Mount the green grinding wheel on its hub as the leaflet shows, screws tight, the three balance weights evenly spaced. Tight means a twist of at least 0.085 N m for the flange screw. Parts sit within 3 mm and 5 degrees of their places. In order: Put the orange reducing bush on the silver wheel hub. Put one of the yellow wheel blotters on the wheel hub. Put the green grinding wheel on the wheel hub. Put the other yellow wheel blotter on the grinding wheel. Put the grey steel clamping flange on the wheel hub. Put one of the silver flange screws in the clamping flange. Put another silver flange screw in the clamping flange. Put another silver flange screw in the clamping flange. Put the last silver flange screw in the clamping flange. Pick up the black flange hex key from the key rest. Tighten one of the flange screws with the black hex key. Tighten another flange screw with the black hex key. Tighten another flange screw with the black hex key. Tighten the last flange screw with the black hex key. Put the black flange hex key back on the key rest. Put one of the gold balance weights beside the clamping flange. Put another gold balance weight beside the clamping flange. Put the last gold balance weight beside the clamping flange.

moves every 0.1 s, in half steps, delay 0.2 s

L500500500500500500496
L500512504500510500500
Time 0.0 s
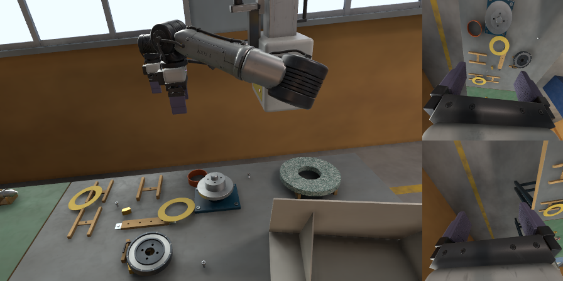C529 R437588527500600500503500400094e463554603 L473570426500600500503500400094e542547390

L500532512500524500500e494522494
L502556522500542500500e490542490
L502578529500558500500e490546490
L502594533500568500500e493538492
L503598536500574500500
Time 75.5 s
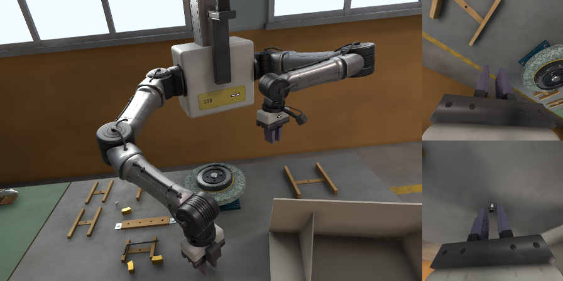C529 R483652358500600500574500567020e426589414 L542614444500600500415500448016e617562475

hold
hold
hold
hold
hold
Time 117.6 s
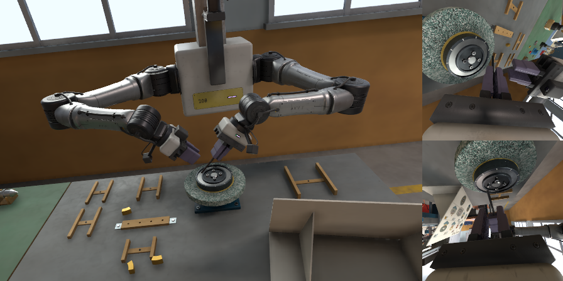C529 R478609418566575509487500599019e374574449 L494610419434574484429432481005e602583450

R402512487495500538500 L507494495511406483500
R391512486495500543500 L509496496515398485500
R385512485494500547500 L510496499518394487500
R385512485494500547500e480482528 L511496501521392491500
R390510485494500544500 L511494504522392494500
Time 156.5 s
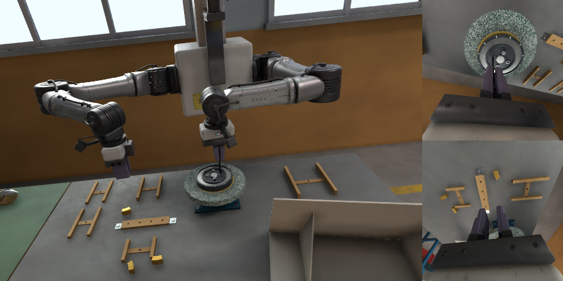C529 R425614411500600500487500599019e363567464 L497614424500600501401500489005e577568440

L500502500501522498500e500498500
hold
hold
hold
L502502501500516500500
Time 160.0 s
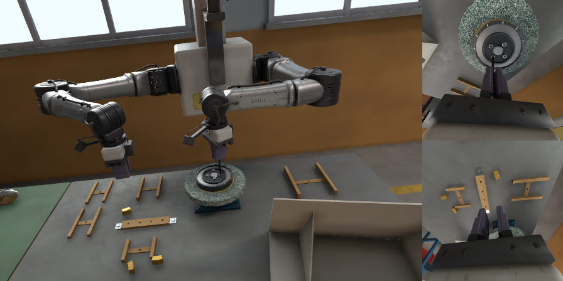C529 R425614411500600500487500599019e363567464 L497614424501600500452500588005e576570440

hold
hold
L500502500
hold
L500494500500492500500
L500486500500476500500
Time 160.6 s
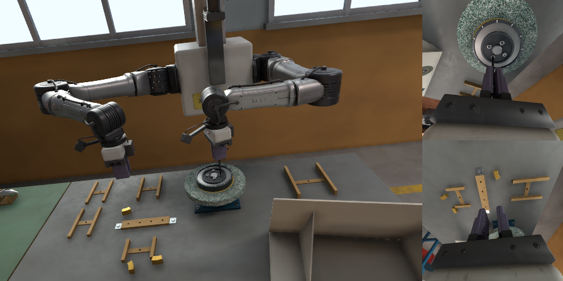C529 R425614411500600500487500599019e363567464 L497614424501600500465500594005e577570440

L500484500500440500500
L500492500500406500500e497486501
L500500500500390500500e497486501
L499500502500388500500
L499500502500388500500
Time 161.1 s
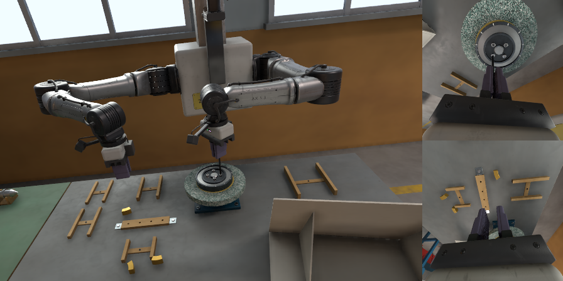C529 R425614411500600500487500599019e363567464 L497612424501600500431500572005e577568440

L500500500500388500500e504490502
L500500500500386500500
L498500499500386500500
L498500499500388500500e499486502
L498500499500396500500
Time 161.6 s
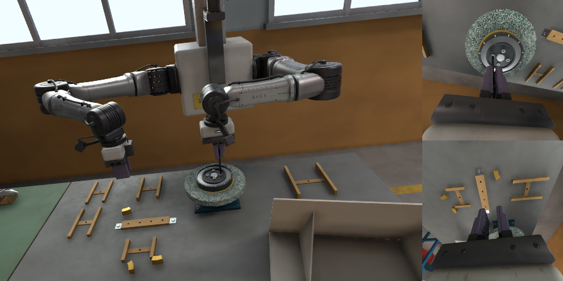C529 R425614411500600500487500599019e363567464 L497612424500600501403500478005e577565441

L500500500500432500500
L500500500500470500500
hold
hold
hold
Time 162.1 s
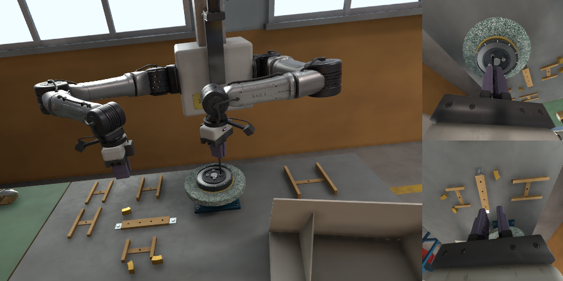C529 R425614411500600500487500599019e363567464 L496612424499600501443500418005e577563441

hold
L499504502
L499508502
L500510500
L500508500
L500506500
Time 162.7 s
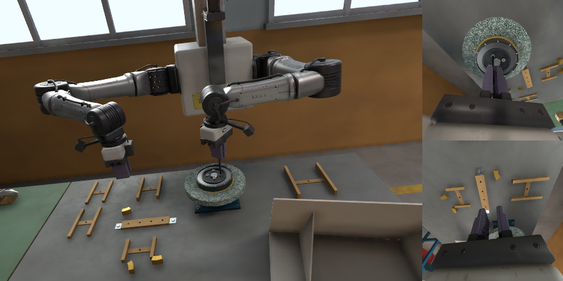C529 R425614411500600500487500599019e363567464 L496613424499600501442500418005e577564441

L500504500500504500500
L500502500500512500500
L500500500500522500500
L500502500500530500500
L500502500500534500500
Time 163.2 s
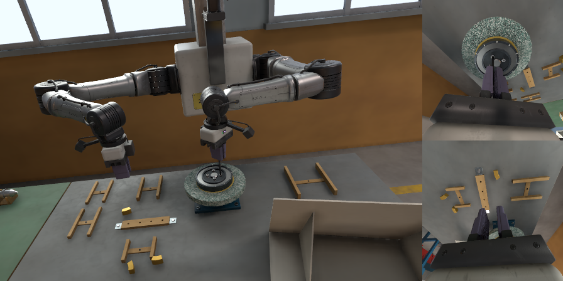C529 R425614411500600500487500599019e363567464 L496614424499600501436500423005e577565441

L500502500500532500500
L500500500500520500500
hold
hold
L500500500500518500500e502496501
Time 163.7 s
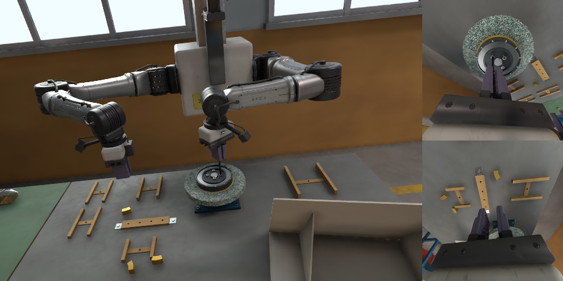C529 R425614411500600500487500599019e363567464 L496614424499600501422500438005e577566441

L500500500500530500500
L499500502500524500500
hold
hold
L500500500500518500500
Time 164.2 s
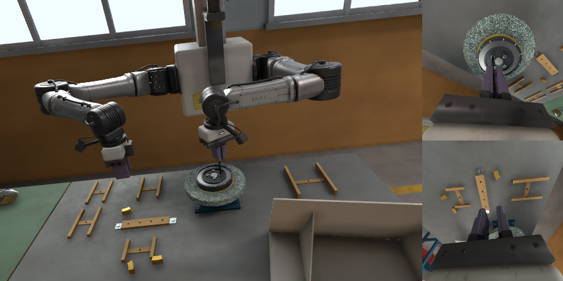C529 R425614411500600500487500599019e363567464 L496614424500600501414500450005e576566441

L500500500500530500500
L500500500500522500500
L500500500500510500500
hold
hold
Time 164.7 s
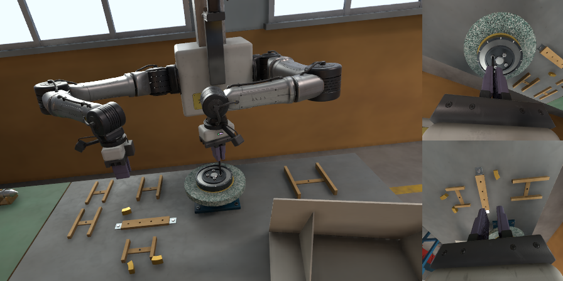C529 R425614411500600500487500599019e363567464 L496614424500600501407500462005e576566441

L500500500500516500500
L500500500500530500500
L500500500500524500500
hold
hold
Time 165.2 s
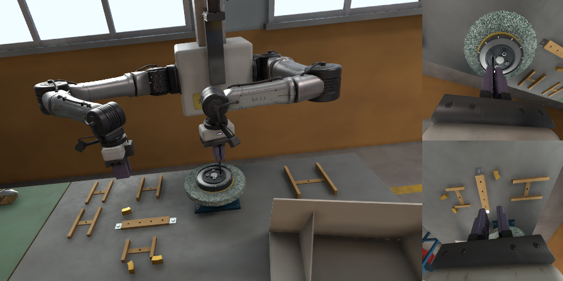C529 R425614411500600500487500599019e363567464 L496614424500600501403500475005e576567441

L500500500500516500500
L500500500500530500500
L500500500500524500500e502494501
hold
hold
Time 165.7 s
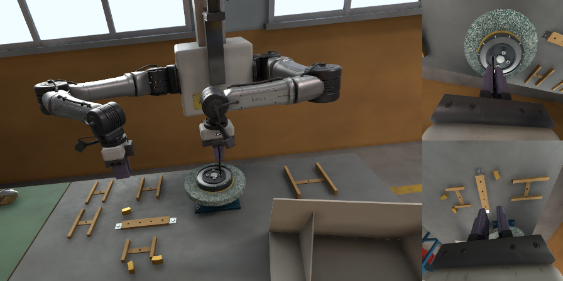C529 R425614411500600500487500599019e363567464 L497614424500600501401500488005e576567440

hold
L500500500500518500500
L500500500500530500500
L500500500500524500500
hold
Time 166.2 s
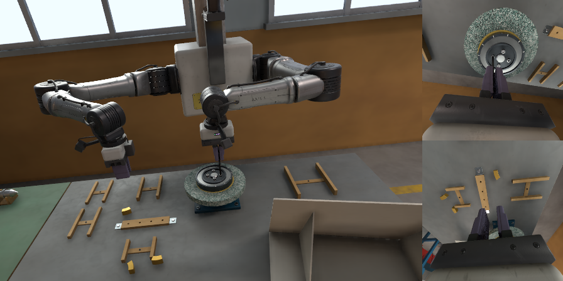C529 R425614411500600500487500599019e363567464 L497614424500600501400500499005e576567440

hold
L499500502500488500500
L499498502500474500500
L500492500500478500500
L500484500500488500500
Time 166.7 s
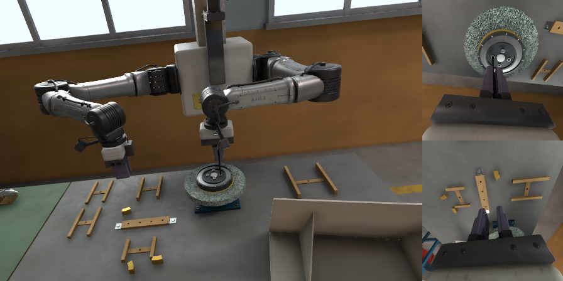C529 R425614411500600500487500599019e363567464 L496614424500600501400500497005e576567440

L498484499500478500500
L496490500500456500500
L493494501500426500500e493484501
L491496500500400500500
L489496499500388500500
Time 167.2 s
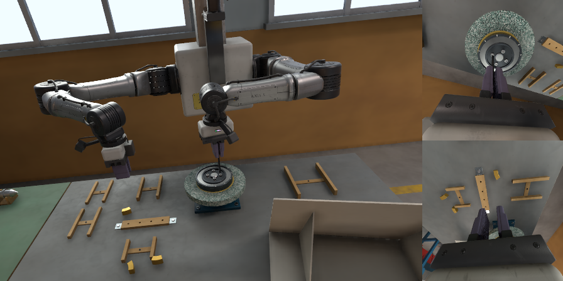C529 R425614411500600500487500599019e363567464 L496611424500600501405500468005e576565441

L489498499499384502500e488484500
L489498499499382502500e490480501
L489496499500382500500e492480502
L489496499500384500500e486482501
L489498499500382500500e487480502
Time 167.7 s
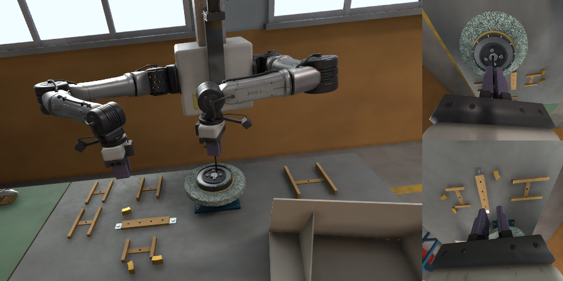C529 R425614411500600500487500599019e363567464 L493610424499600500490500401005e573560441

L489498499500382500500e487480502
L490498497500382500500e487480502
L489498499500382500500e485478503
L489498499500384500500e486478504
L491498500500384500500e482478504
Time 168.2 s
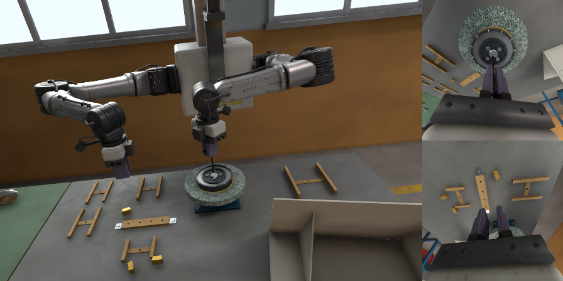C529 R425614411500600500487500599019e363567464 L490610423500600499583500444005e569554441

L489496499499382502500e484476505
L489496499497382501500e484476505
L489498499500386500500e481476505
L491500500500400500500
L493500501500420500500
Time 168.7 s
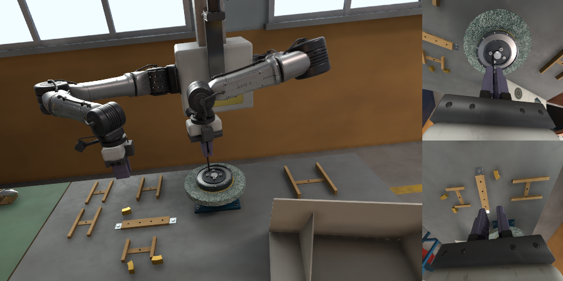C529 R425614411500600500487500599019e363567464 L487609423501600499593500537005e566549442

L497500501500454500500
L498500499500482500500
hold
L500500500
hold
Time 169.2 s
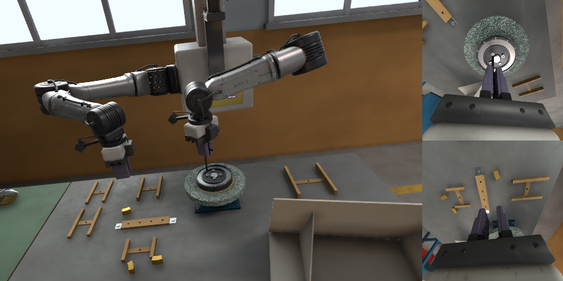C529 R425614411500600500487500599019e363567464 L486609423501600499565500576005e563546443

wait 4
L500510500
L500518500
L500518500
L500512500
L500508500
L500506500500502500500
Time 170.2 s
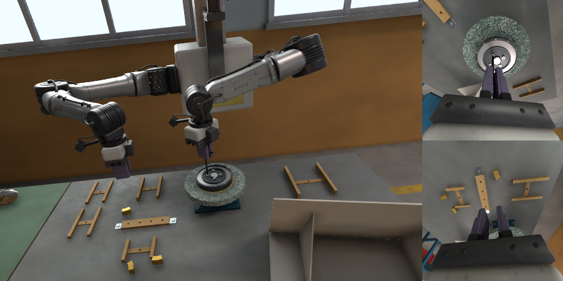C529 R425614411500600500487500599019e363567464 L486612423501600499565500576005e563548443

L500504500500506500500
L500502500500518500500
L500502500500556500500
L498502499500594500500e505516496
L498502499500612500500
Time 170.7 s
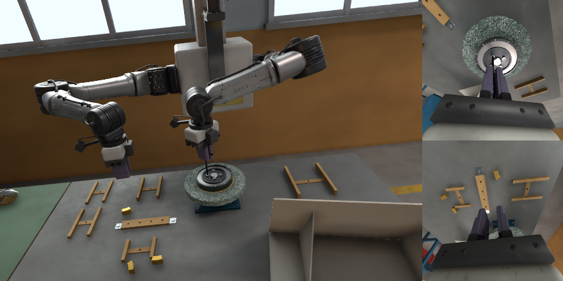C529 R425614411500600500487500599019e363567464 L486613423501600499569500572005e563548442

L498502499500616500500
L499502502500616500500e506522494
L499502502500618500500
L499502502500618500500
L499502502500616500500e505520496
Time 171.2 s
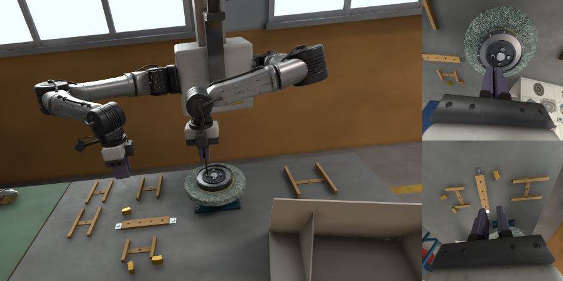C529 R425614411500600500487500599019e363567464 L486613423500600499599500484005e565554441

L499502502500616500500
L499502502501616498500
L499502502501616498500e504518497
L499502502502616501500
L502502501502616501500e504516497
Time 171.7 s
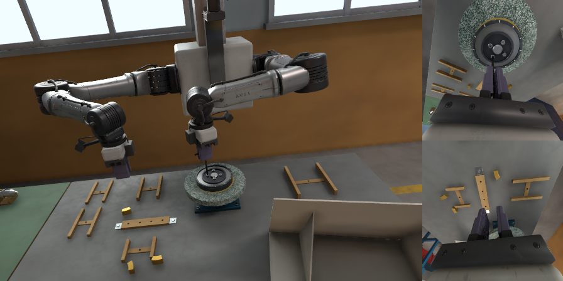C529 R425614411500600500487500599019e363567464 L486613423499600499533499406005e566559440

L502502501500616500500
L501502503500616500500
L502502501500616500500e496510498
L502502501501616498500
L502502501500616500500
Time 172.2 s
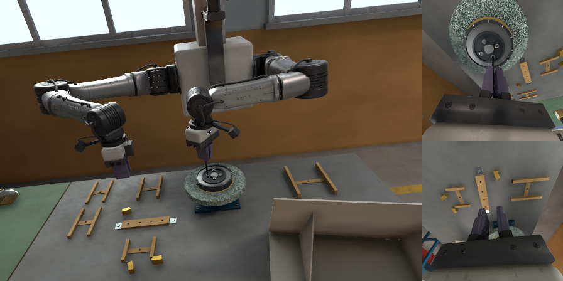C529 R425614411500600500487500599019e363567464 L486613424499600500434500425005e566564439

L502502501500616500500
L500502500500616500500e498508499
L500502500501616498500
L501502498501616498500
L501502498500616500500e503512499
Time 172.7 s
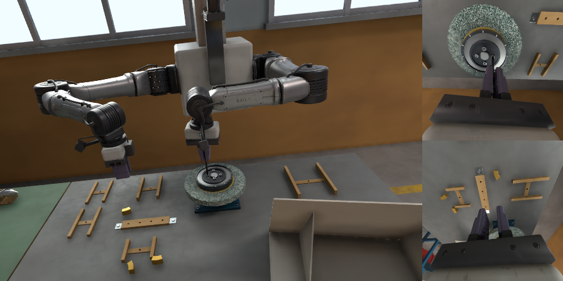C529 R425614411500600500487500599019e363567464 L486613424500600501405500532005e566567439

L501502498502608501500
L501502498500570500500
L500502500500526500500
hold
hold
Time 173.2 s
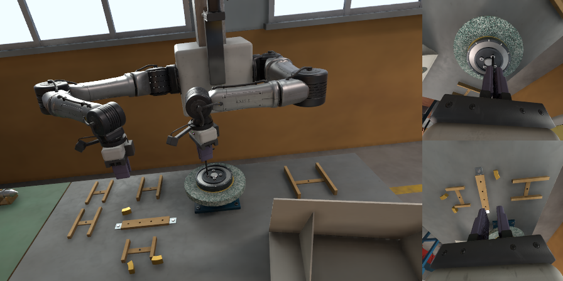C529 R425614411500600500487500599019e363567464 L486613423501600501459500591005e566569439

L500494500500488500500
L500486500500472500500
L500486500500438500500e499480502
L500494500500404500500e499482502
L500500500500386500500
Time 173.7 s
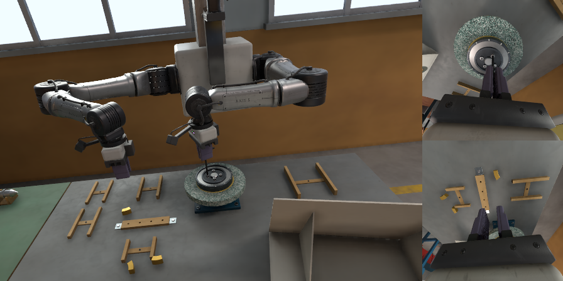C529 R425614411500600500487500599019e363567464 L486612423501600501453500588005e566568439

L499500502500382500500
L499500502500382500500e499484502
L497500501500382500500
L498500499498382499500
L500500500498382499500
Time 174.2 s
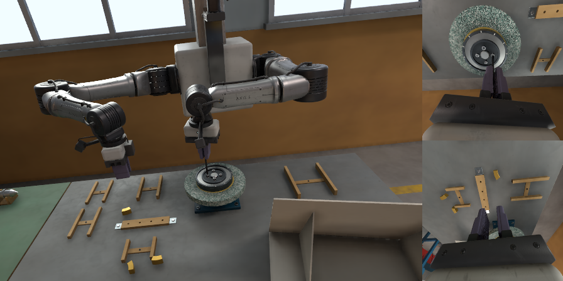C529 R425614411500600500487500599019e363567464 L486612424500600502400500509005e566565439

L500500500500382500500e501482503
L498500499500382500500
L498498499500382500500
L498500499500382500500e498482504
L501500498499382502500
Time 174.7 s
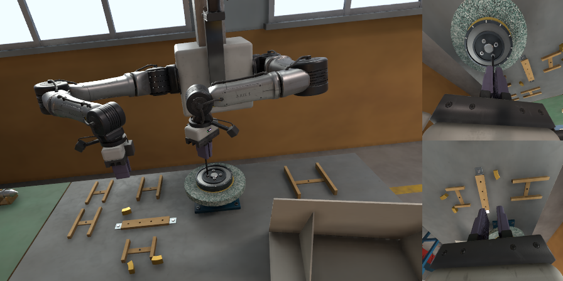C529 R425614411500600500487500599019e363567464 L486612423499600501446500416005e566561440

L501500498500382500500
L501498498500382500500e495478504
L498498499500382500500
L500500500500380500500
L501500498500380500500e494476506
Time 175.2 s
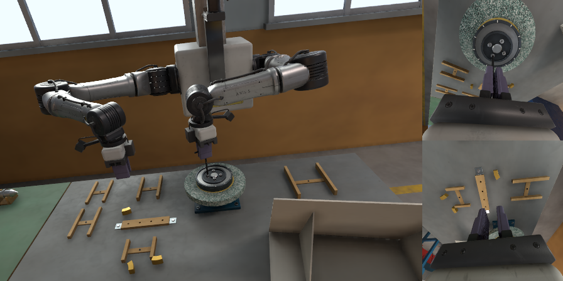C529 R425614411500600500487500599019e363567464 L486612423499600499549500413005e566556441

L503500499500382500500
L503500499500382500500
L502500501500382500500e492474507
L500498500498382499500
L500500500498382499500
